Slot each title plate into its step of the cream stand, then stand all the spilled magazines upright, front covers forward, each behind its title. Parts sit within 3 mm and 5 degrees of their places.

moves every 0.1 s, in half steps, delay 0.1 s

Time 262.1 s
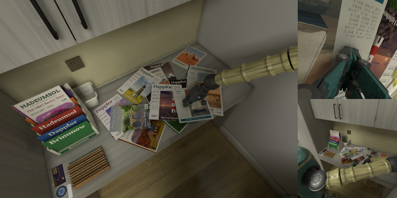C556 R541721384449586499414449497000e644587341

R496508462
R496506462
R497506463
R497506466
R497506472
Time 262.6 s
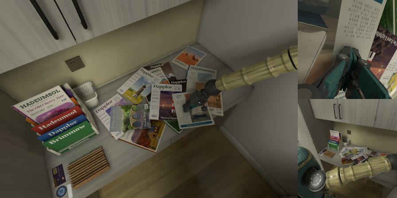C556 R541721375449586499414449497000e642582341

R499506484
hold
hold
R500482494
R503462492500502503540
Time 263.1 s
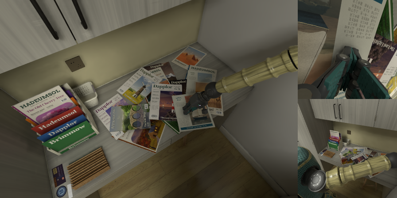C556 R540721372449586499414449497000e641580341

R510458484506514508540
R520472472511528514540
R525486466514536520540
R530498462516540521519
R533502462517540520500
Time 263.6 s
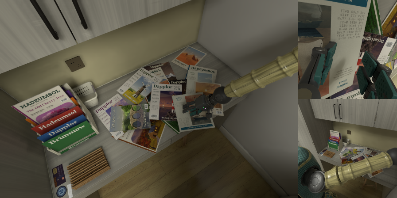C556 R544714366442580515420440508052e641567338

R534500463518540521500e484504507
R534502460517542523500e511532506
R534502460517542523500e534556503
R534502460518542521500
R534502460518542521500
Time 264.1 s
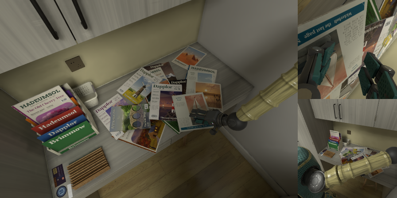C556 R554714355440563550441423525056e641570339

R534502460518542521500
R533500462518540521500
R533502462518540521500
R533502462518540524500
R533502462518540524500
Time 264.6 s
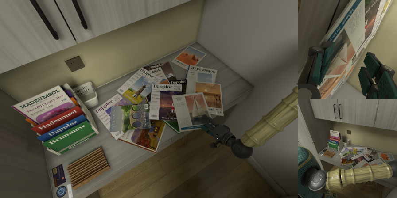C556 R563714345456542580468410530056e651595338

R533502462518538521500
R528514466521532518500e462596510
R521530470525526517500e441602514
R513542482530518516500e453610501
R503554497530510513500e484612482
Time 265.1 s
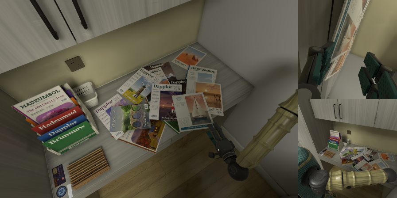C556 R572717336479519596494402518056e646622340

R499550516524504507500e513588470
R494528537514500503500e537546469
R491508548506498500500e550516470
R490502544e545506475
R493498533500498500460e533502482
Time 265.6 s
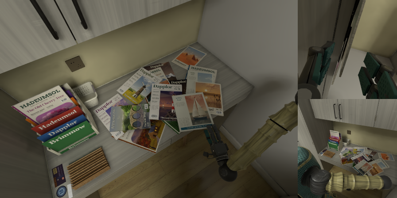C556 R572727342483500599500400500056e650640333

R496498516500498500460e518500490
R497498506500498500460
R497500500499500499460
R499500499499500499482
hold
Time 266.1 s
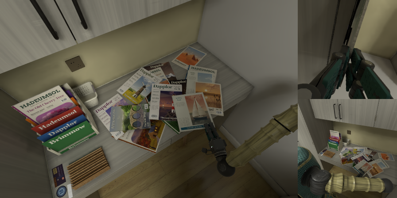C556 R571727346483500599500400500003e654641331

hold
hold
R499476501504500504500
R499450501510498507500e530488487
R501434504513494510500e551484475
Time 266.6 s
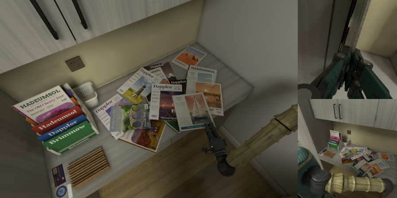C556 R571723346483498598502400498003e654640331

R506432506516488510500e552472476
R510454510511474508500
R511482514506460503500
R513498518503454500500
R513504521500452500500
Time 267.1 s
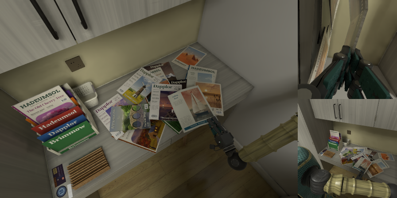C556 R573712349460490591509401493003e669630324

R508510523500452500500
R504514524500454497500
R500520523499460496500
R500528520497468494500
R499538513497482492500
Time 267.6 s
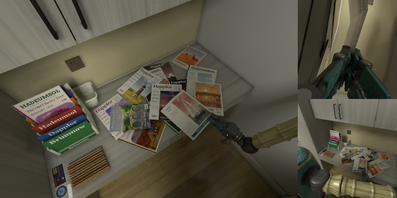C556 R574716355425492566508400498003e679618319

R500544506499492490500
R500542500497496492500
R499534499499498493500
R497518500
R499506499499500499500
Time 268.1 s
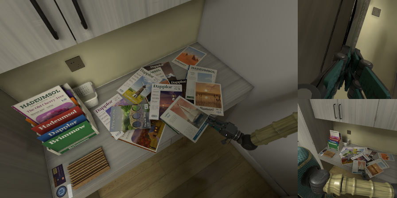C556 R574727356420499561501400499003e674619323

hold
hold
R499498499500500500500
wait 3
R500500500500500500540
R500500500500500500540
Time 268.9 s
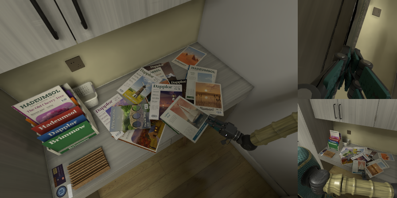C556 R574727356421499561501400499003e674620323

R500500500500500500540
R499498499500500500528
hold
hold
hold
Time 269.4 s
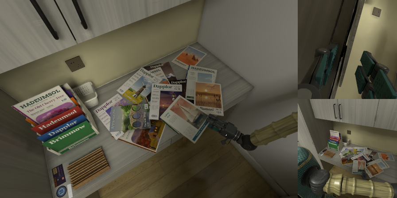C556 R574727356421499561501400499044e674620323

hold
R493500496500504500500
R479500482497512500500
R463500463497520500500
R451500448500528500500
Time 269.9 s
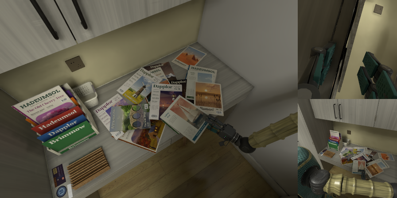C556 R571727353424500566501400500052e672621324

R443500441501534499500
R441500438500536500500
R441500438500536500500
R443500441500534500500
R451500448500530500500e432578508
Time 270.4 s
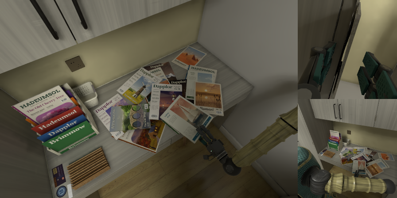C556 R556727337449500586500400500052e658637330

R463500460500522500500
R479498473500514500500
R490498487
R497500497501502501500
R499500501
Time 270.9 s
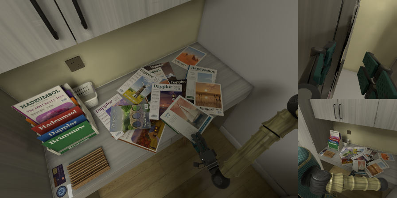C556 R549727329462500593500400500052e646650331

R499500501500500500460
R500498500500500500460
R500498500500500500460
R499500499500500500468
hold
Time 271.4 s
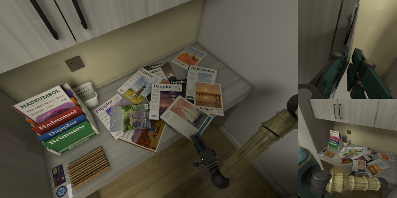C556 R549727329463500593500400500008e645650331

hold
hold
hold
R500478500504498501500
R500456500511498503500e527492490
R503440503516496504500e547488482
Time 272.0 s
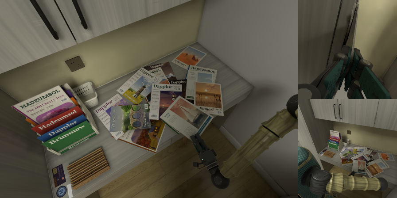C556 R549725329462499593501400499003e646650331

R511436503517490506500e548474486
R524454513513478504500e559446489
R535478521507466501500e574426483
R544494524503458500500e581420473
R547498524503456500500e578424468
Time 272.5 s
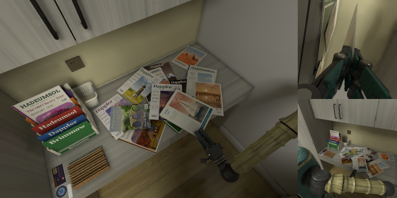C556 R553713332447489584505401490003e661638327

R547500527503456500500e571434463
R542502531500456500500
R540504534500456500500
R537504537500456500500
R533506541499456499500
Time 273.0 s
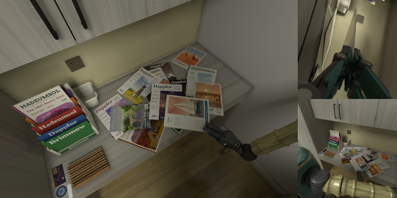C556 R565713340416489554509401493003e679620318

R528506545500456497500
R525506545500458497500e470470530
R523508542499460499500
R516516535497466497500
R511526528499476496500
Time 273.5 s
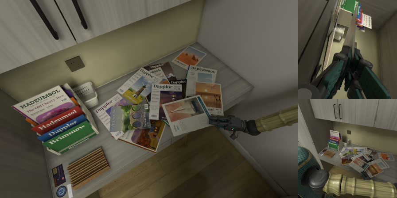C556 R573715351401491515508400497003e676611322

R507534516499486493500
R503540506499494493500
R500536503499498493500e479516513
R499530501500500494500e487516507
R497516500500500497500e493510504
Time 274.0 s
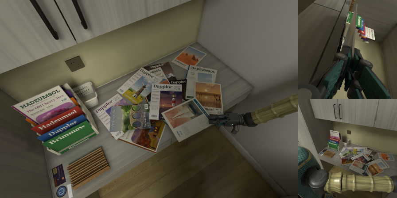C556 R575725355400498501502400500003e666612329

R499506499
hold
hold
R499498499500500500500
hold
hold
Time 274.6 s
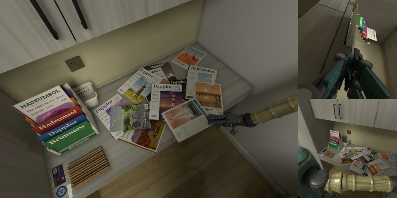C556 R575727355400499502501400499003e665614330

hold
R499498499500500500500
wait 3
R499500499500500500540
R499500499500500500540
R500500500500500500540
R500498500500500500533
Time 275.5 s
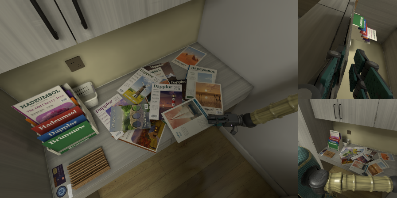C556 R575727355400499502501400498032e665614330

hold
hold
R497500497
R486502492497508497500
R472502483496518499500
R459500473499528499500
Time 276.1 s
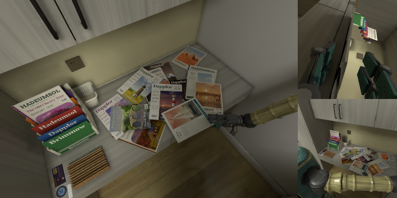C556 R574727355400500504500400499052e666614329

R448500467500534500500
R439498465501540501500e517534483
R438500463500542500500e511540486
R438498460500542500500
R438498460500542500500
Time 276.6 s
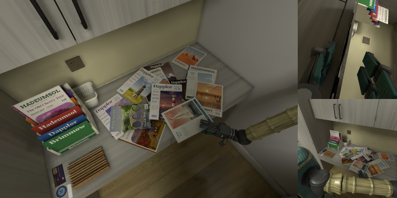C556 R560727346407500536500400500052e670621326

R438500460500542500500
R438500460500542500500
R438500460500544500500
R439500462500542500500
R446500466500538500500
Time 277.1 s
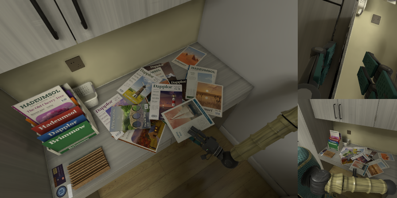C556 R543727336428500569500400500052e657638330

R456500470500532500500e438570503
R467500476500522500500
R479500484500514500460
R490500493500506500460
R496500499500502500460
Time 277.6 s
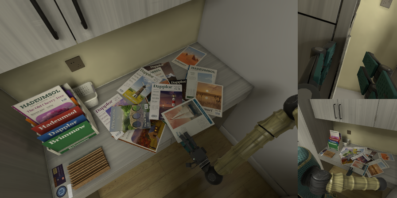C556 R533727329448500585500400500052e642653331

R500498500500500500460
R500498500
hold
hold
hold
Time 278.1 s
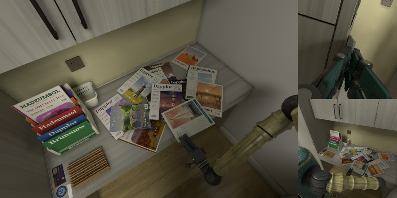C556 R532727328449500586499400500003e642654331

hold
hold
R503482500496498510500
R508462500492498520500
R517442500487496527500
R525428500483496534500
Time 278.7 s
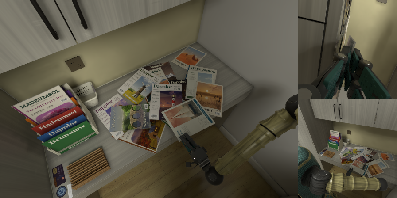C556 R533722328448499585509400505003e645651331

R533416504480494540500e579450477
R540412509479494544500
R548412514479494544500
R554414520477494542500
R555416527477494542500
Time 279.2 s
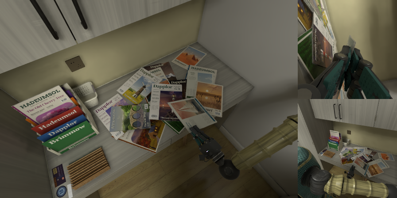C556 R544699331444496582544414526003e666636324

R554414534477494540500
R542412548482496533500
R531410559486498528500
R520412565487498524500
R513412566487498521500
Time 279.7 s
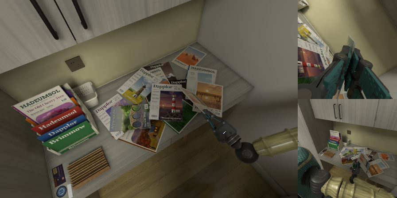C556 R556675344442494581567441544003e690617308

R497412565487496518500
R475416562486496517500
R438432551483494508500
R405448538482494501500e450496561
R387462525483494497500e431494583
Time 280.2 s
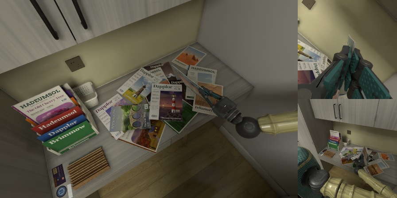C556 R548654360438500579572458556003e696609302

R383470518483492494500e418488588
R380472516483492494500
R380472513482492493500
R381472514482492493500
R381470514483492494500
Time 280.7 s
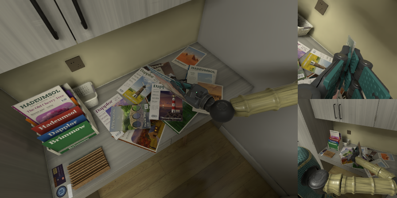C556 R516646365434518573565467568003e673604325

R384472514483492494500
R384472514483490494500
R384470517483490494500
R385468518483488494500
R387464523482484499500
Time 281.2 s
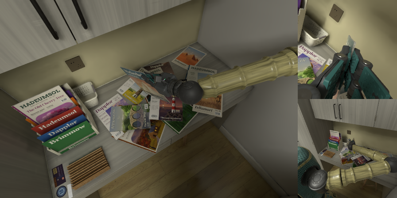C556 R484639370429535562557476579003e644591342

R390462528483478503500
R400458535484472510500
R411454544486466514500
R431456547487460518500
R450456547492460523500
